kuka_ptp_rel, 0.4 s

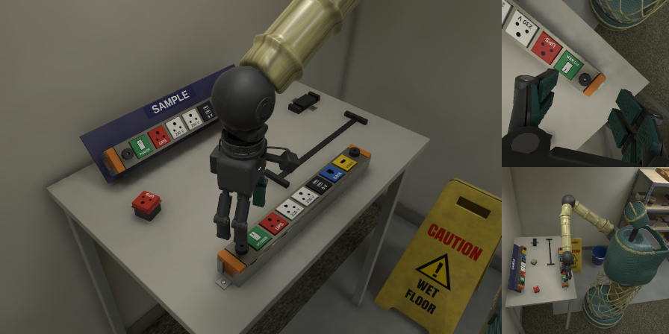R joints 123 24 58 120 -70 -61 65, 576 21 1000, 0 1 -100, -31 95 1, 80. Torso joints 653. Base. Camera 278 399 1523, 45 -61 -65, -79 -61 2

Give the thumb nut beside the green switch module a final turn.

PTP_REL {A1 3.03, A2 1.37, A3 2.74, A4 -0.81, A5 4.53, A6 -3.74, A7 -2.37}
SET_torso({t1 0.8})
